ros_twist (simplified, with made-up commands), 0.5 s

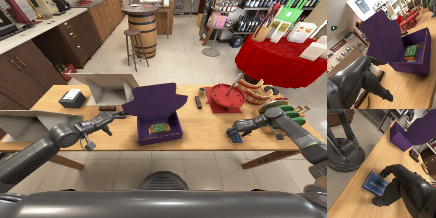R 369 -464 815, 0 0 -100, 5 100 0, 74, tips 15 2 124, 24 91 126, 6 91 125, -10 40 66, -21 39 60. L 365 251 947, 28 -20 -94, -77 54 -34, 96, tips 16 12 123, 24 -105 125, 7 -106 125, -10 -40 66, -22 -40 59. Base. Head 0 52. Camera 66 0 1464, 62 0 -78, 0 -100 0

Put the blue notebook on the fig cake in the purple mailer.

right_twist: {linear: {x: 0.000, y: 0.000, z: 0.000}, angular: {x: 0.00, y: 0.00, z: 0.00}}
right_gripper: {position: 0.057}
right_thumb: {thumb_x: 0.000, thumb_y: 0.012, thumb_z: 0.000}
right_index: {index_x: 0.000, index_y: -0.012, index_z: 0.000}
right_middle: {middle_x: 0.000, middle_y: -0.012, middle_z: 0.000}
right_ring: {ring_x: 0.000, ring_y: 0.000, ring_z: 0.000}
right_little: {little_x: 0.000, little_y: 0.000, little_z: 0.000}
left_twist: {linear: {x: 0.000, y: 0.000, z: 0.000}, angular: {x: 0.00, y: 0.00, z: 0.00}}
left_gripper: {position: 0.096}
left_thumb: {thumb_x: 0.000, thumb_y: 0.000, thumb_z: 0.000}
left_index: {index_x: 0.000, index_y: 0.000, index_z: 0.000}
left_middle: {middle_x: 0.000, middle_y: 0.000, middle_z: 0.000}
left_ring: {ring_x: 0.000, ring_y: 0.000, ring_z: 0.000}
left_little: {little_x: 0.000, little_y: 0.000, little_z: 0.000}
cmd_vel: {linear: {x: 0.000, y: 0.000}, angular: {z: 0.000}}
head: {pan: 0.00, tilt: 0.00}
